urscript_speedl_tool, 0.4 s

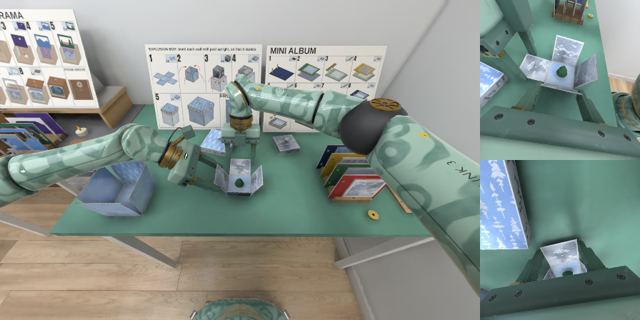R 1 402 353, -1 97 -26, 100 0 -4, 66. L -67 378 268, 77 64 -1, -1 0 -100, 66. Base. Head 0 49. Camera 1261, 0 75 66, 100 0 0

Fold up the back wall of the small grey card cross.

speedl(in_tool([-0.043, 0.000, -0.054, 0.00, 0.00, 0.00]), a=5) # right
rq_move(124) # right
speedl(in_tool([-0.001, 0.000, 0.001, 0.00, 0.00, 0.00]), a=5) # left
rq_move(127) # left
set_base([0.000, 0.000, 0.000])
set_head([0.00, 0.00])
